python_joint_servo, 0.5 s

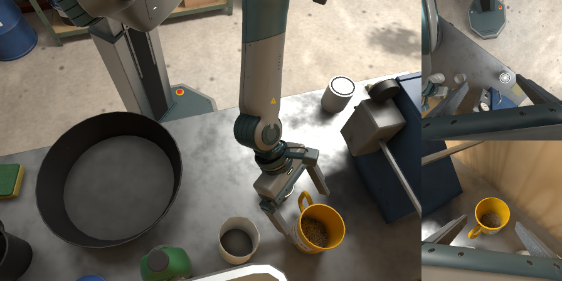R joints 121 -19 141 104 121 38 -97, 759 -356 1012, 63 -8 -77, -13 -99 0, 128. L joints 133 6 -106 69 -47 97 -120, 582 -18 1327, 0 0 -100, 0 100 0, 128. Torso joints 721. Camera 679 -612 1697, -27 39 -88, 85 53 -2
right.servo_j([2.104, -0.337, 2.453, 1.809, 2.115, 0.661, -1.698])
right.gripper.move(0.128)
left.servo_j([2.330, 0.111, -1.850, 1.212, -0.812, 1.691, -2.102])
left.gripper.move(0.128)
torso.move(0.721)

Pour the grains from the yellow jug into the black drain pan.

right.servo_j([1.957, -0.316, 2.497, 1.612, 2.182, 0.439, -1.540])
left.servo_j([2.331, 0.111, -1.850, 1.213, -0.811, 1.691, -2.101])
